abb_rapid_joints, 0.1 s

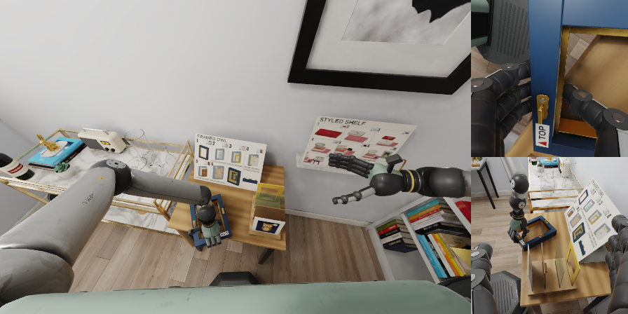R joints -36 62 45 116 -67 43 125, 399 -327 429, 30 89 -34, 95 -30 7, 126, tips 0 -75 145, 23 74 147, 0 74 147, -23 74 147. L joints 68 19 -124 89 -50 -11 -7, 352 97 2, -17 -4 -98, 96 24 -18, 24, tips 0 21 144, 23 -21 146, 0 -21 146, -23 -20 146. Torso joints 907. Base. Camera 132 -5 843, 66 -2 -75, -3 -100 0
T_ROB_R: MoveAbsJ [-35.6,62.2,45.4,116.0,-67.1,43.0,125.0], vmax, fine, tool0;
T_ROB_R: g_MoveTo 126.1;
T_ROB_R: Set_thumb [0.0,-75.3,145.1];
T_ROB_R: Set_index [23.0,73.6,146.7];
T_ROB_R: Set_middle [0.0,73.6,146.7];
T_ROB_R: Set_ring [-23.0,73.6,146.7];
T_ROB_L: MoveAbsJ [67.8,19.1,-124.0,89.5,-49.5,-10.6,-6.6], vmax, fine, tool0;
T_ROB_L: g_MoveTo 24.3;
T_ROB_L: Set_thumb [0.0,21.3,143.8];
T_ROB_L: Set_index [23.0,-21.4,146.1];
T_ROB_L: Set_middle [0.0,-20.7,145.9];
T_ROB_L: Set_ring [-23.0,-20.0,145.8];
Set_torso [907.1];
Set_base [0.0,0.0,0.0];

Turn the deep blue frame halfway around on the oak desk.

T_ROB_R: MoveAbsJ [-35.6,62.2,45.4,116.0,-67.2,43.1,125.1], vmax, fine, tool0;
T_ROB_L: MoveAbsJ [68.1,20.9,-124.3,90.4,-51.8,-11.4,-21.9], vmax, fine, tool0;
T_ROB_L: g_MoveTo 9.7;
T_ROB_L: Set_thumb [0.0,-3.3,133.0];
T_ROB_L: Set_index [23.0,-6.3,141.2];
T_ROB_L: Set_middle [0.0,-6.3,141.1];
T_ROB_L: Set_ring [-23.0,-6.2,141.1];
Set_torso [906.0];
Set_base [-0.1,0.0,0.0];
